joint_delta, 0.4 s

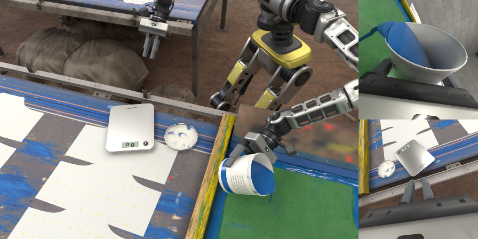R joints 111 35 -117 105 -107 35 44, 544 -50 182, 54 43 -72, 63 -78 0, 20. L joints 87 84 -123 108 -25 -50 -5, 502 500 110, 90 37 -22, 39 -50 77, 106. Torso joints 380. Camera 827 805 858, -27 -59 -76, -89 45 -3

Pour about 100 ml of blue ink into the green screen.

R531574479523576482388500 L501504503505500499504490
